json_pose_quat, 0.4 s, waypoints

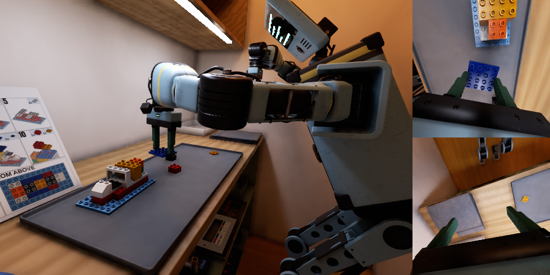R 401 -201 1125, -1 0 -100, 0 100 0, 110. L 530 363 936, 0 0 -100, 99 -16 0, 57. Camera 115 890 1125, 43 -87 -22, -89 -46 6
{"right": {"position": [0.401, -0.201, 1.125], "rotation": [0.004, 0.000, -1.000, 0.000], "gripper": 0.110}, "left": {"position": [0.530, 0.363, 0.936], "rotation": [0.001, -0.761, -0.649, 0.001], "gripper": 0.057}}

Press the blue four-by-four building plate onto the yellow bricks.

{"left": {"position": [0.542, 0.471, 0.960], "rotation": [0.005, -0.681, -0.733, -0.002], "gripper": 0.047}}
